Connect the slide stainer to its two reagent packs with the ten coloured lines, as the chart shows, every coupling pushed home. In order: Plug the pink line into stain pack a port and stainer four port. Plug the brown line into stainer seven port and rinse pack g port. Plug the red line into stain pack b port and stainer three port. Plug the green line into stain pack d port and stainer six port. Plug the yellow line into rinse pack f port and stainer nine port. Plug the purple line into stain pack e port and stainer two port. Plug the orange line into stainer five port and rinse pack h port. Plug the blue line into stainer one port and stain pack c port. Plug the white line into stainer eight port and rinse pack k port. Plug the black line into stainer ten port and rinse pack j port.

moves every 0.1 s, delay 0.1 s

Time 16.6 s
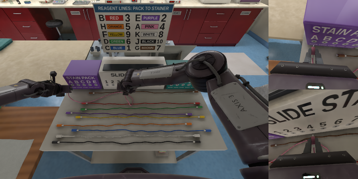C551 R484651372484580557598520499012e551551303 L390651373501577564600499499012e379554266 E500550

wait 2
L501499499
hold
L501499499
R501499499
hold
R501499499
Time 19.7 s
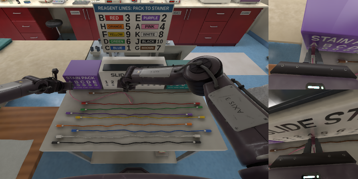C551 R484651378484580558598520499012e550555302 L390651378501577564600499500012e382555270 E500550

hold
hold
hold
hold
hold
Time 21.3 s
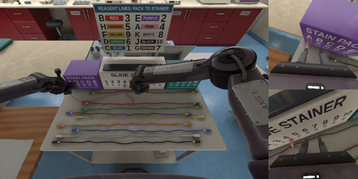C551 R512644370508579561595512472034e565548303 L399644371482577562596499528039e379552268 E500550

R564501491502517494500 L525501490500483500500
R563501493502517494500 L525500492500483501500
R564502495502518495500e516505497 L525501494500482501500
R564503499502517495500e514504497 L525502497500482500500
R564504501502516495500e513505496 L525504498500483500500
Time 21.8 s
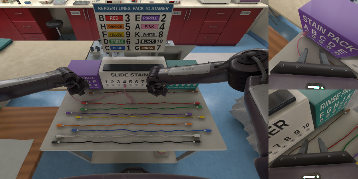C551 R547645366535574557582505443034e577548300 L412645367463576553582500558039e389555280 E500550

R562505503502516495500e511508498 L526505501500483500500
R562505505502516495500e508509498 L526505503500482500500
R561505507502516495500e504510499 L525505506500482500500
R559506508502515496500e504516497 L524506506499483500500
R554505508502514496500e504520497 L522506506500484500500
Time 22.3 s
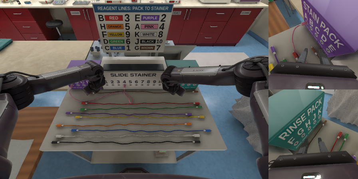C551 R581648369557568545561501421034e583552298 L426648369448577538558499581039e410563295 E500550

R546505505501512496500 L519505505500487500500
R531502503501509497500 L513503503500491500500
R517500501501505498500 L507501501500494500500
R506498500501502499500 L502500499
L500499498
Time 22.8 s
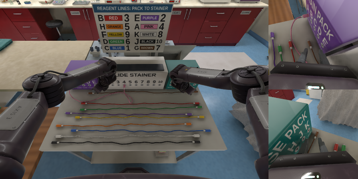C551 R600651372568565535547500411034e584558297 L433651372442577526541500591039e430567300 E500550

hold
R499499498
hold
hold
R499499499 L498499498
R498499498
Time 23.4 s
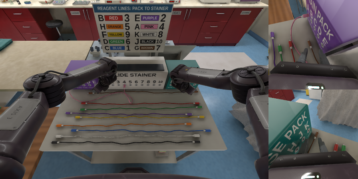C551 R600650372568564536546500411034e584558297 L434651372442577527542500591039e431567300 E500550

L498499498
hold
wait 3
R499498499
hold
hold
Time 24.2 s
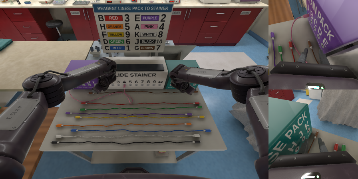C551 R600650372568564536547500411034e584559297 L433651372442577527542500591039e430567300 E500550

hold
L496501498
L492504498500501500497
L487507499500502500500
L484509499500503500500
L484511499
